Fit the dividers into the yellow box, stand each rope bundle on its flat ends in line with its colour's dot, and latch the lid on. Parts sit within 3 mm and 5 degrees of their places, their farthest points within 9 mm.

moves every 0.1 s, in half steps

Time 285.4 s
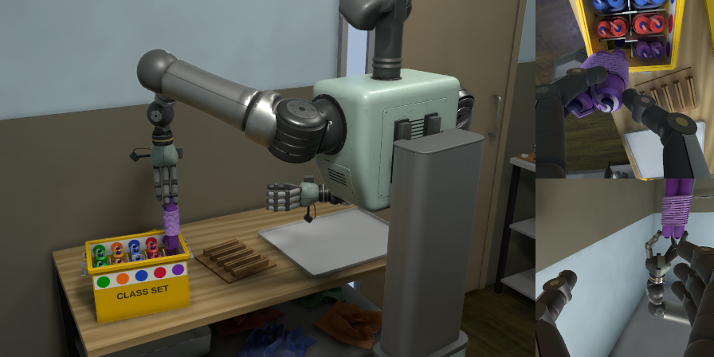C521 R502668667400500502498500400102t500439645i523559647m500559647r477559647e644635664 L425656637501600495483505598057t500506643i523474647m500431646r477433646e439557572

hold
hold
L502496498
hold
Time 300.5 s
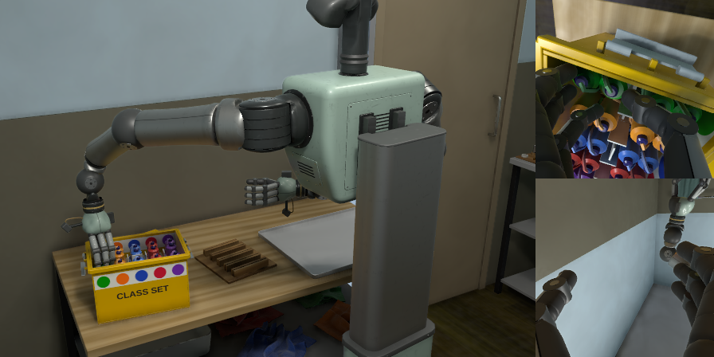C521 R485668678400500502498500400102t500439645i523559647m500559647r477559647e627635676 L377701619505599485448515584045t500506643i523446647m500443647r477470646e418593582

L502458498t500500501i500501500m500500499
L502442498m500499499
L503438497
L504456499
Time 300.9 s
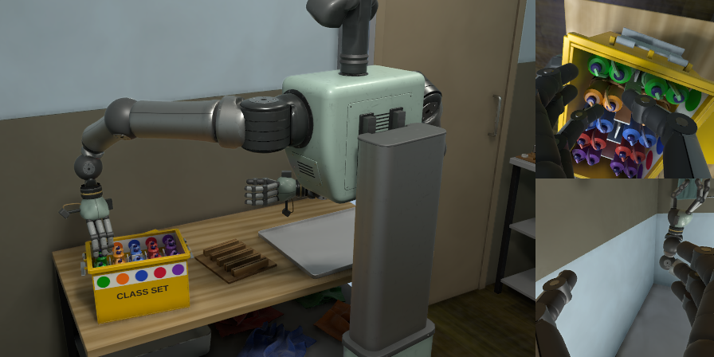C521 R485667678400500502498500400102t500439645i523559647m500559647r477559647e627635676 L377689619505599486448514584046t500506644i523446647m500443646r477470646e416585578

hold
hold
hold
hold
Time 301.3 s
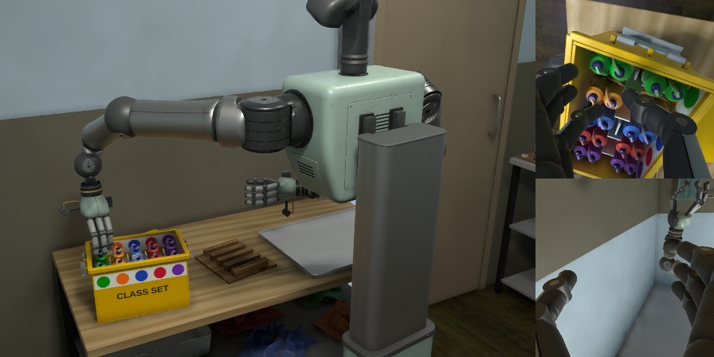C521 R485668678400500502498500400102t500439645i523559647m500559647r477559647e627635676 L377689619505599486448515584046t500506644i523446647m500443646r477470646e416584578

L512494499502502500500
L526490504502506500500
L551492515502510502500
L579496525504516501500
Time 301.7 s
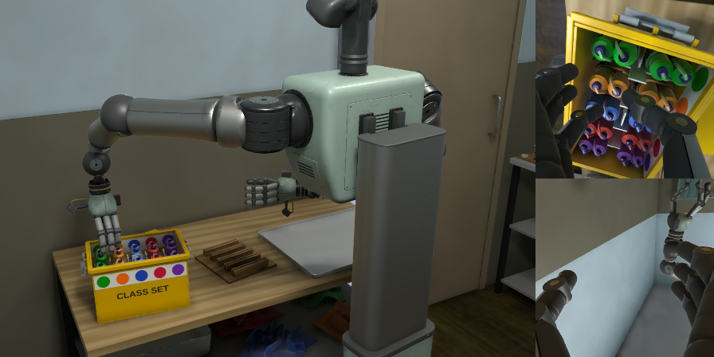C521 R485667678400500502498500400102t500439645i523559647m500559647r477559647e627635676 L384688622504599487453513587046t500506644i523446647m500443646r477470646e415583575

L598500533506522501500
L604504536506524501500
L609508537506522501500
L609508537506522501500
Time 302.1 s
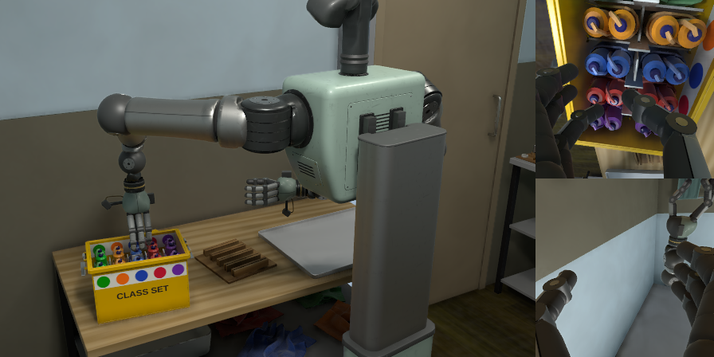C521 R485667678400500502498500400102t500439645i523559647m500559647r477559647e627635676 L407689630501600491469509595046t500506644i523446647m500443646r477470646e414582572

L604508534506524499500
L600506533506522499500
L575504524506516499500
L548502514504510499500
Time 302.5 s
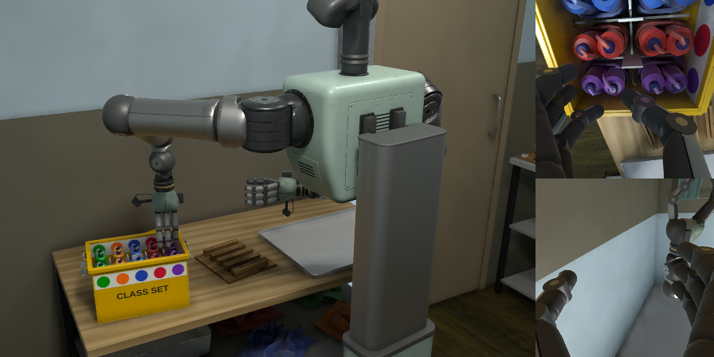C521 R485667678400500502498500400102t500439645i523559647m500559647r477559647e627635676 L425691636500600495483505598046t500506644i523446647m500443646r477470646e415583576

L524502505
hold
hold
L500498498
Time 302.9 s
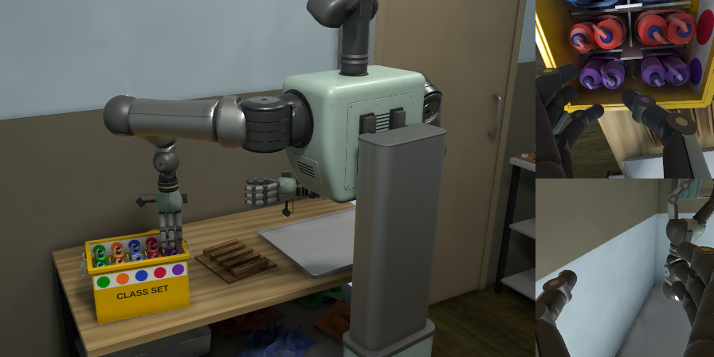C521 R485667678400500502498500400102t500439645i523559647m500559647r477559647e627635676 L427691637501600496484505599046t500506644i523446647m500443646r477470646e416583577

hold
hold
hold
L500498498
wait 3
Li500507501r500493501
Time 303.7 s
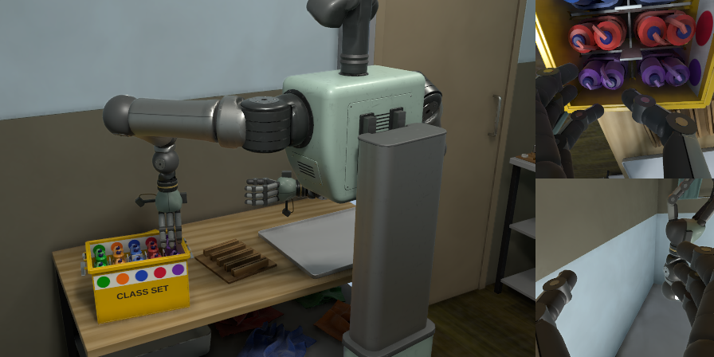C521 R485667678400500502498500400102t500439645i523559647m500559647r477559647e627635676 L426691637501600496484505599046t500506644i523446647m500443646r477470646e416583577

hold
Li500507501r500493501
Li500507500r500493500
Li500507500r500493500
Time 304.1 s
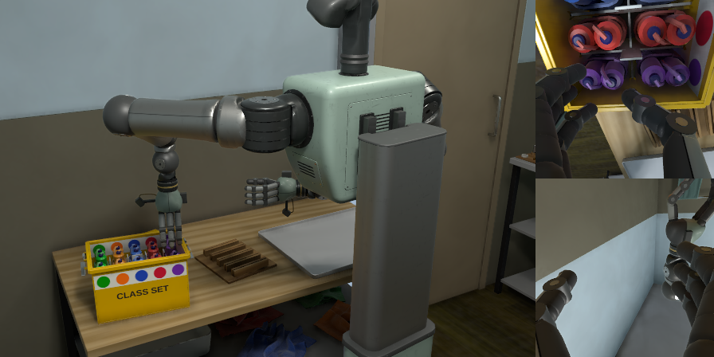C521 R485667678400500502498500400102t500439645i523559647m500559647r477559647e627635676 L426691637501600496484505599046t500506644i523455648m500443646r477462647e416583577

Li500507500r500493500
Li500507500r500493500
Li500507500r500493500
Li500507500r500493500
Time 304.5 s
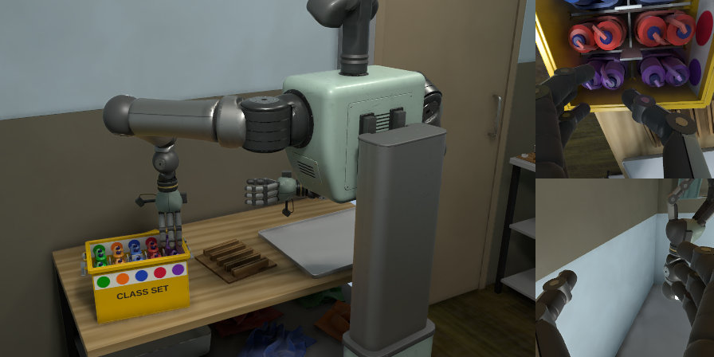C521 R485667678400500502498500400102t500439645i523559647m500559647r477559647e627635676 L426691637501600496484505599046t500506644i523463648m500443646r477454648e416583577

Li500507499r500493499
Li500506499r500494499
Li500505499r500495499
L502500498500502500500
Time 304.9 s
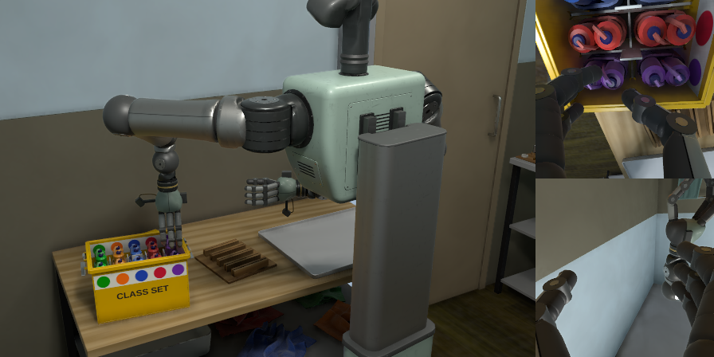C521 R485667678400500502498500400102t500439645i523559647m500559647r477559647e627635676 L426691637501600496484505599046t500506644i523470647m500443646r477447647e416583577

L503506497496506499500
L505514497491508496500
L507522496487512495500
L508528498487514495500
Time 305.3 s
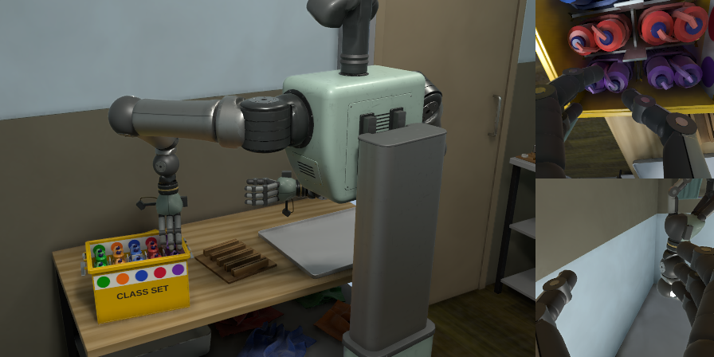C521 R485667678400500502498500400102t500439645i523559647m500559647r477559647e627635676 L427695636503599488492512599046t500506644i523471647m500443646r477446646e418585582

L506530499491510496500
L503526497496504499500
L501520496
L501514496
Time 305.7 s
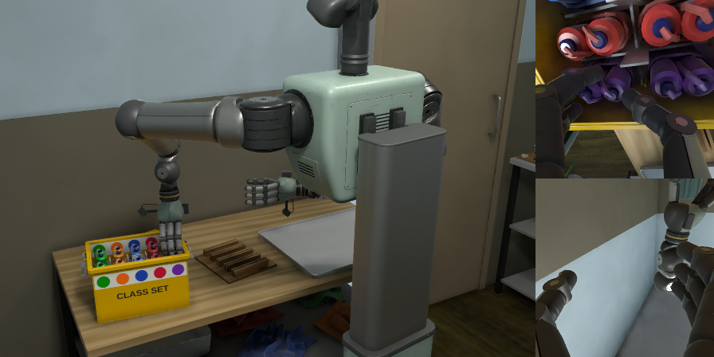C521 R485667678400500502498500400102t500439645i523559647m500559647r477559647e627635676 L428700636504599484495516599046t500506644i523471647m500443646r477446646e420588586

L500508498
L500504500
L502502500t500501499
hold
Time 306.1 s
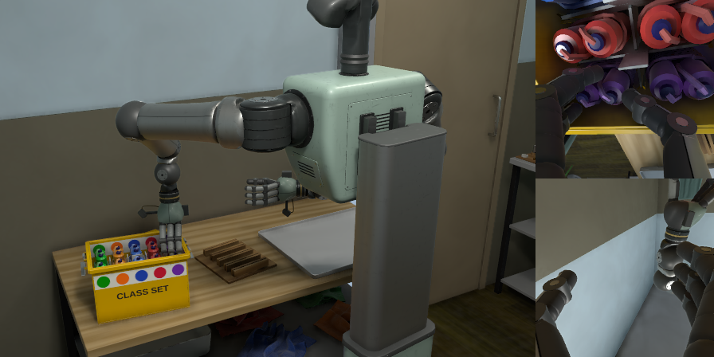C521 R485668678400500502498500400102t500439645i523559647m500559647r477559647e627635676 L428701636504599484495516599046t500506643i523471647m500442646r477446646e420589587

Lt500502500m500500501
Lm500501501
L502500498500496500500t500500501r500501501
L495500495500484500500t500499500m500502501
L490498494500476500500m500503500
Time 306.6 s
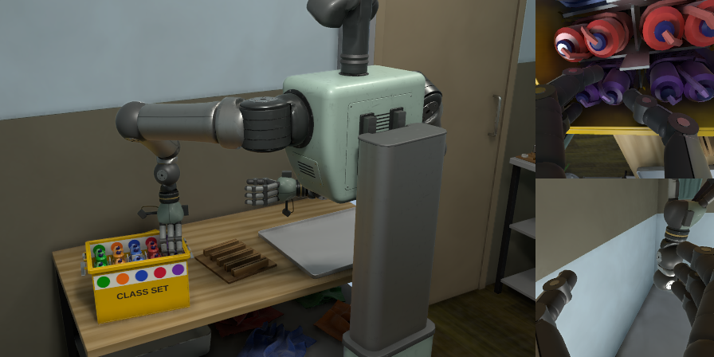C521 R485667678400500502498500400102t500439645i523559647m500559647r477559647e627635676 L427701636504599484492516598048t500507643i523471647m500442647r477446647e420590586

L497500497500494500500t500498500r500501500
L504500499502514500500t500499500m500501499r500501499
L502498500502504500500r500500499
L497498497500486500500e500498502
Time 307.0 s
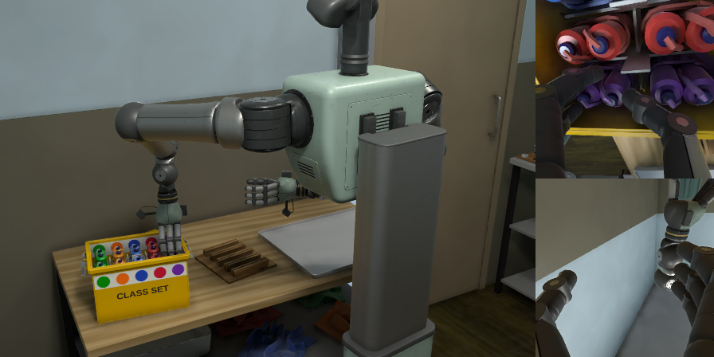C521 R485667678400500502498500400102t500439645i523559647m500559647r477559647e627635676 L427701636505599485489516598046t500506643i523471647m500443646r477446646e420590586

L499500496500486500500t500501500
L500498498t500501501m500500501
L502496498
L502490498t500502501r500501501
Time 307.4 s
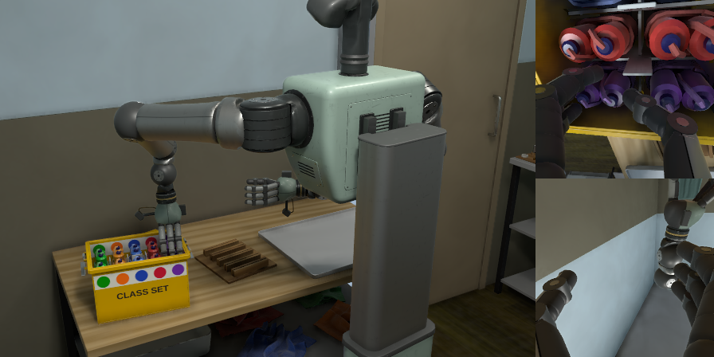C521 R485667678400500502498500400102t500439645i523559647m500559647r477559647e627635676 L426701636506599485483516597047t500507644i523471647m500442647r477445646e419589585

L502474498t500499500
L502458498t500499499
L502444498
L502440498
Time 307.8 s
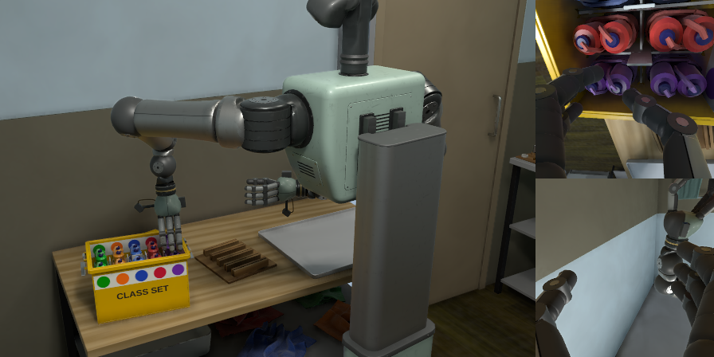C521 R485667678400500502498500400102t500439645i523559647m500559647r477559647e627635676 L426693636506599485483516597046t500507644i523471647m500443647r477446647e418585583

L500458500
hold
hold
L502500498
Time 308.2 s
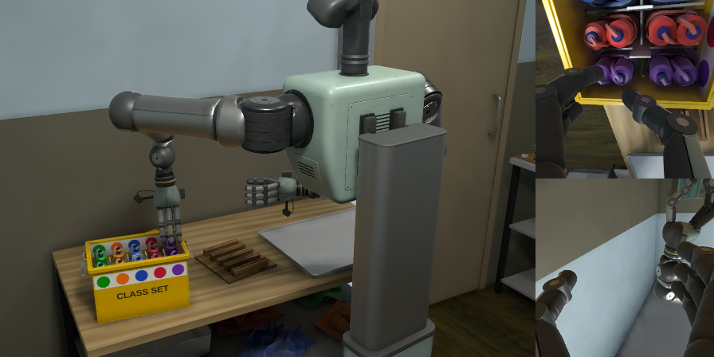C521 R485668678400500502498500400102t500439645i523559647m500559647r477559647e627635676 L426688636506599485483516597046t500506643i523471647m500443647r477446647e418582582

L502498498
L502492498500496502500r500499500
L502486498500490502500
L502488498500478502500e498492502
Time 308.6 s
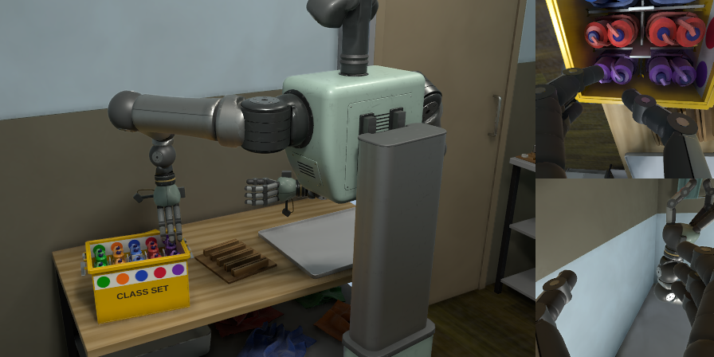C521 R485667678400500502498500400102t500439645i523559647m500559647r477559647e627635676 L426687636506599486479515597046t500506643i523471647m500443647r477446647e417582582

Re496500501 L502496500499468504500e504486507
L502500500499464506500
L502500500501464506500
L500498502501462504500
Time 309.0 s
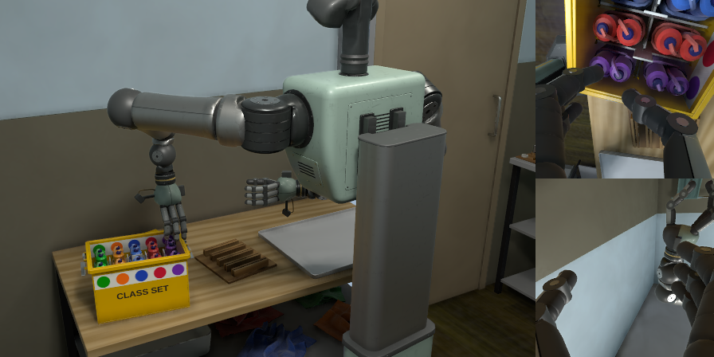C521 R485667678400500502498500400102t500439645i523559647m500559647r477559647e627635676 L426687636505599487454514588046t500506643i523471647m500443647r477446647e417580581

L500502498499462504500
L500500500501462506500
L500500500501462506500
L502500500501462504500
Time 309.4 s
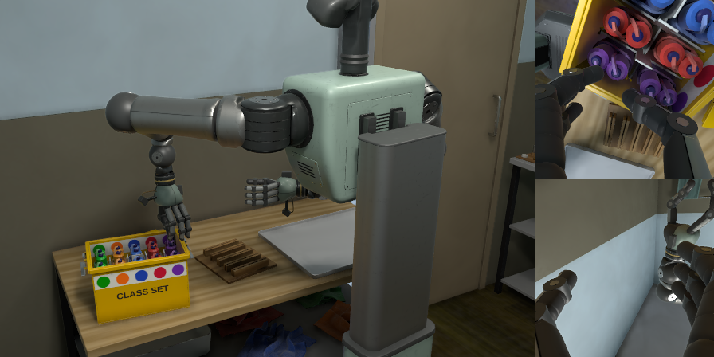C521 R485667678400500502498500400102t500439645i523559647m500559647r477559647e627635676 L426687637505599489430511571046t500506643i523471647m500443647r477446647e417582580

L502500500501464504500e498500502
L502500500499464506500
L500500500499462506500
L502502500501462504500
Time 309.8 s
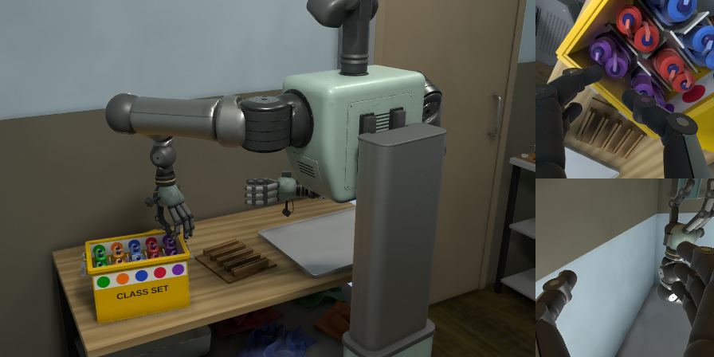C521 R485667678400500502498500400102t500439645i523559647m500559647r477559647e627635676 L426688637504599490413508548046t500506643i523471647m500443647r477446647e416583579

L502500500501462504500
L502500500501462504500e499496506
L500500498501462504500
L500500500501462504500
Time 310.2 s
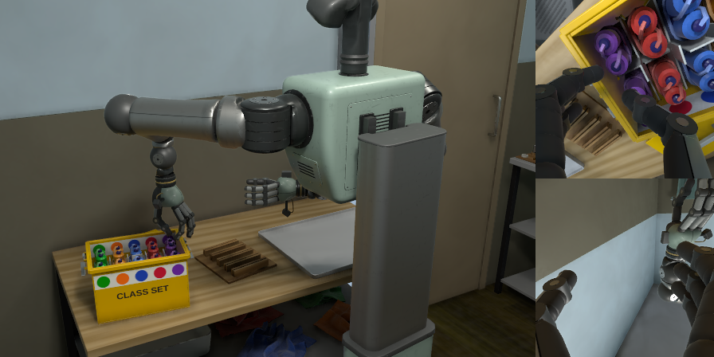C521 R485668678400500502498500400102t500439645i523559647m500559647r477559647e627635676 L426688638503600492402505521046t500506643i523471647m500443647r477446647e416583578

L500500500501462504500e500504502
L500500500500462502500
L502500498500464502500
L502502498503462503500
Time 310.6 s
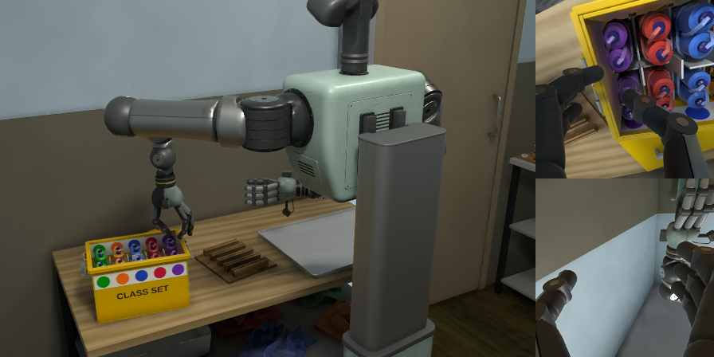C521 R485668678400500502498500400102t500439645i523559647m500559647r477559647e627634676 L426688638503600493400503493046t500506643i523471647m500443647r477446647e416584577

L500500500503462503500
L502500500502462502500
L502500500500462502500
L502500500500462502500
